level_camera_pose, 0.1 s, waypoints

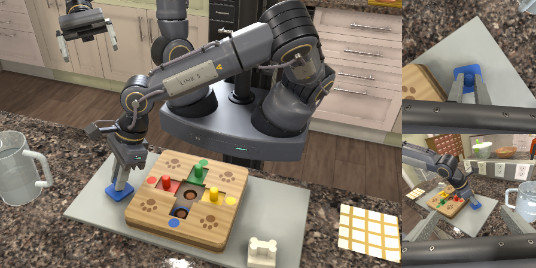R -277 406 831, 33 34 -88, -94 10 -32, 110. L -194 610 579, -30 94 -18, -51 0 86, 17. Camera 662, 0 63 78, 100 1 0
R431602458533534412406510468110 L452653395470594482449500586017

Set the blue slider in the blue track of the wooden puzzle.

L453643394470594482448500586000
